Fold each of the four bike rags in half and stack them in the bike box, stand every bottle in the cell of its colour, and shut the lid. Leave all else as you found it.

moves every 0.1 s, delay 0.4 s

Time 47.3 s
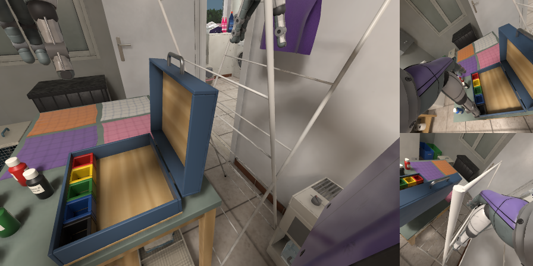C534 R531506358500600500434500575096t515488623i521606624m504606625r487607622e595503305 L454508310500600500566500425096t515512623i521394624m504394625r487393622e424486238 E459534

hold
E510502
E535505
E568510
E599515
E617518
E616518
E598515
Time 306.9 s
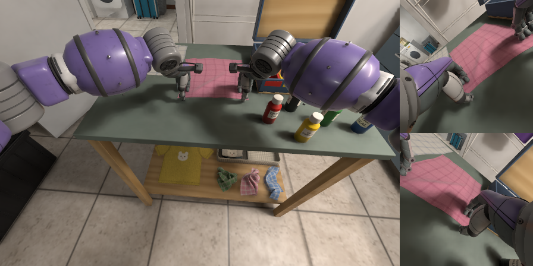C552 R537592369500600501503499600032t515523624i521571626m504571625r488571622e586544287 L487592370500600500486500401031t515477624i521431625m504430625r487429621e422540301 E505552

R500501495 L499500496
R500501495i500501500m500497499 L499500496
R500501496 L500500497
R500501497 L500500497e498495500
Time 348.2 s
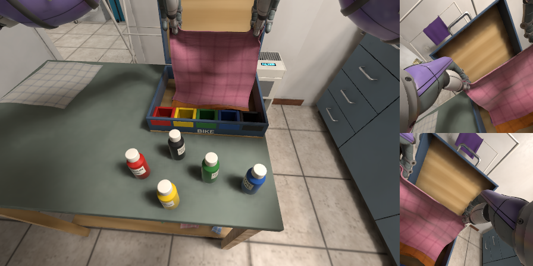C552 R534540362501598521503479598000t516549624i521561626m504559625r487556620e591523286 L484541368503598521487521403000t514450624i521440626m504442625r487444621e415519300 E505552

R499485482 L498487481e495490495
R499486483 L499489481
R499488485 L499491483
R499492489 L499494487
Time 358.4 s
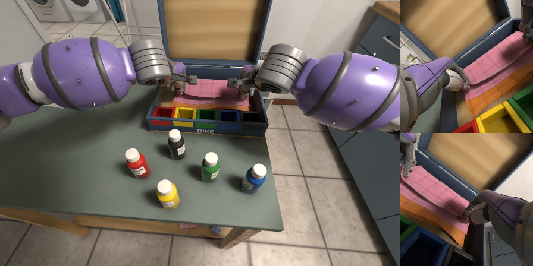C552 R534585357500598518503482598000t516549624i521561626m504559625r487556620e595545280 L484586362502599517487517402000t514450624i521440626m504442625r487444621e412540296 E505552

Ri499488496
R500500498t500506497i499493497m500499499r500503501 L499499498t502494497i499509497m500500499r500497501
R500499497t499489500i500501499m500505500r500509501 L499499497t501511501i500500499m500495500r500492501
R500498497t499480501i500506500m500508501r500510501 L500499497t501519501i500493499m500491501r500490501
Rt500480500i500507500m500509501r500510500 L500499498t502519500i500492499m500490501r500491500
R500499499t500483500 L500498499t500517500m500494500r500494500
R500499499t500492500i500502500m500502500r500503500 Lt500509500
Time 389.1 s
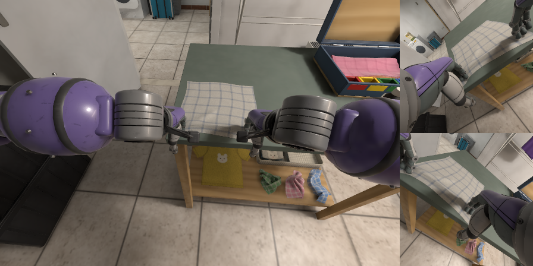C552 R535593319500600501504499600057t515511625i521583625m504582625r487583622e606548269 L485593321500600501486500401057t515489624i521417625m504417625r487416622e405544291 E505552

Rm500499501 L500497501
R500501500 L501494504
Rm500500501 L502494511i499499500
L503498514m500499500
L502501510
L501503504m500498500
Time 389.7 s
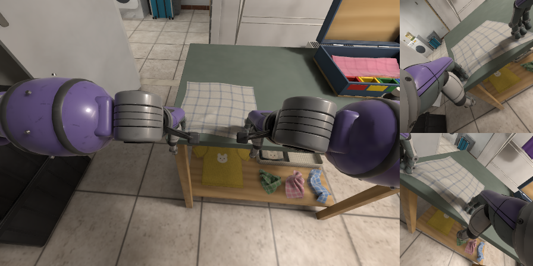C552 R535593319500600501503499600056t515511625i521583625m504582625r487583622e606548269 L485593321500600500486500401056t515489624i522418625m504418625r487416622e405544291 E505552

Rm500501500 L500505501m500499500
L500505501
L500503500
Rm500501501
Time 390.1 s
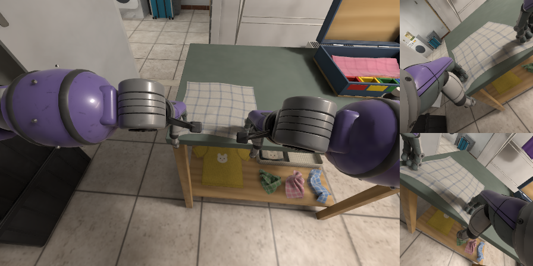C552 R535593319500600501503499600056t515511625i521583625m504582625r487583622e606548269 L486592325500600500486500401056t515489625i521417625m504418625r487416622e406543292 E505552

hold
hold
R500501499 L500501498i501500500
R500501498m500502501 L500501496
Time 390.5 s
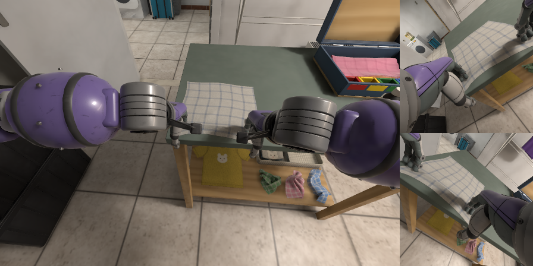C552 R535593319500600500503500600057t515511625i521583625m504582625r487583622e606548269 L486593326500600500486500401057t515489625i521418625m504418625r487416622e406544292 E505552

R500502497 L500501495
R500502496 L499501494
R500502496 L499501494m500502501
R500502496m500498500 L499501495e499497500
R500502496m500496500 L500501495i499500500
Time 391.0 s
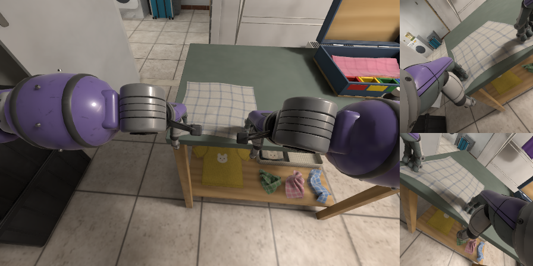C552 R535593318500600501503499600057t515511625i521583625m504583626r487583622e606548268 L486593325500600500486500401058t515489625i521417625m504416625r487416622e406544292 E505552

R500502496m500494499 L500502494m500505500
R500502496m500493499 L500502494m500506499
R500502496m500492499 L499502494m500507499
Lm500507499
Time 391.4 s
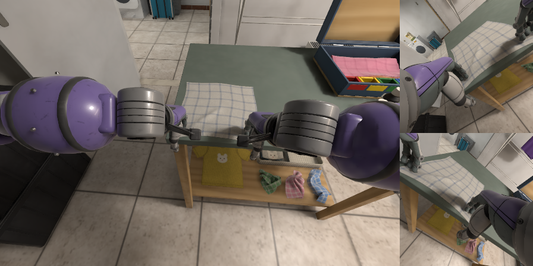C552 R535593317500600501503499600059t515511625i521583625m504588626r487583622e606548268 L485593323500600501486501401059t515489624i522417625m504414626r487416622e406544291 E505552

Rm501494500
Rm501494500 L500501499m500505500
Lm500505500
R499501499
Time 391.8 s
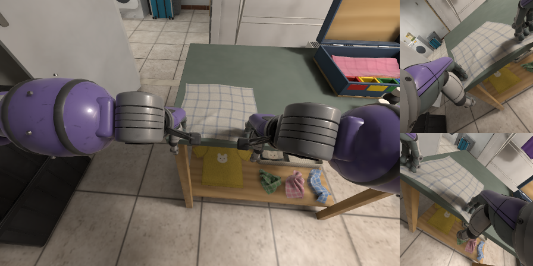C552 R535593316500600501503499600058t515511625i521583625m504585625r487583622e606548268 L485593321500600501486501401058t515489624i521417625m504415625r487416622e406544291 E505552

R499497500m500495500 L500497500
R500494503 L500494502
R501495508m499500500 L500494507m500501500
R501498511m499504500 L501497511m500497500
R500501508 L501501508m500496500
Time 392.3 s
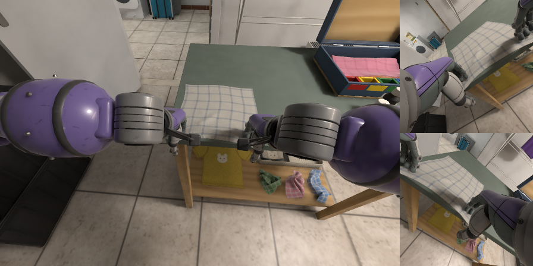C552 R535593315501600500504500600056t515511625i521583625m505582625r487583622e606548268 L485593320500600500486500401057t515489624i521417625m504418625r487416622e406544291 E505552

R500503503m500503500 L500504503
R500505500 L500505500
R500505500 L500505500
hold
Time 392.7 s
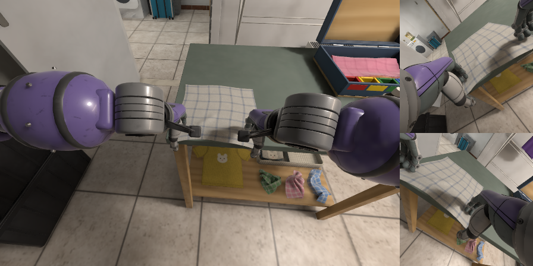C552 R535591319500600500503500600056t515511625i521583625m504581625r487583622e606548268 L485591323500600500486500401056t515489625i521417625m504419625r487416622e406543292 E505552

L500502499
R500501498 L500501498
R500501496m500501501e502497500 L500501496
R500501495m500501501 L500501495
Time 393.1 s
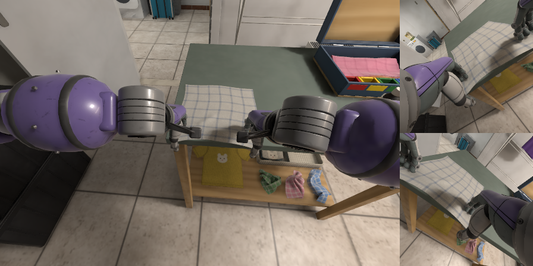C552 R535593319500600500504500600057t515511625i521583625m504582625r487583622e606548268 L485593324500600500486500401057t515489625i521417625m504418625r487416622e406544292 E505552

R500501495 L500501495
R500502495 L499502495
R499502495m501497500 L499502495m501503500
R499502494m501495499 L499501495
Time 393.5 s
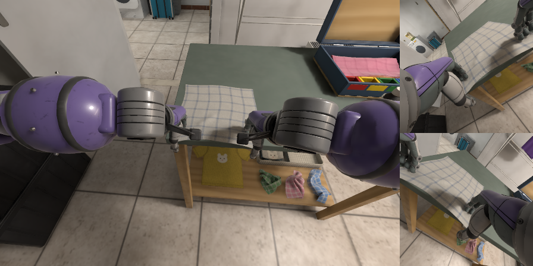C552 R535593318500600501503499600058t515511625i521583625m504585625r487583622e606548268 L485593322500600501486500401058t515489625i521417625m504415625r487416622e406544291 E505552

R500502494m501494499 L499501495m501505500
Rm500493499 Lm500505500
Rm500494500 Lm500505500
Rm500494500
